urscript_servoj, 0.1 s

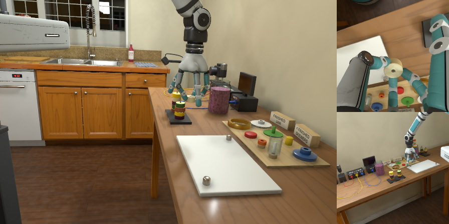R joints -39 49 90 0 41 -1, 520 372 146, 0 0 -100, 77 64 0, 28, tips 0 -21 145, 96 -31 142, 13 19 146, -13 18 146, -98 -32 141. Torso joints 888. Camera 624 -451 341, -21 93 -30, 97 23 5
servoj([-0.6791, 0.8571, 1.5639, -0.0028, 0.7200, -0.0154])
rq_move(210)
set_thumb([0.000, -0.021, 0.145])
set_index([0.096, -0.031, 0.142])
set_middle([0.013, 0.019, 0.146])
set_ring([-0.013, 0.018, 0.146])
set_little([-0.098, -0.032, 0.141])
set_torso([0.888])

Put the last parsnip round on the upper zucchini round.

servoj([-0.7552, 0.8716, 1.5029, 0.0034, 0.7668, 0.0555])
rq_move(234)
set_thumb([0.000, 0.010, 0.122])
set_index([0.093, -0.030, 0.144])
set_middle([-0.005, -0.007, 0.125])
set_ring([0.006, -0.009, 0.124])
set_little([-0.097, -0.031, 0.141])
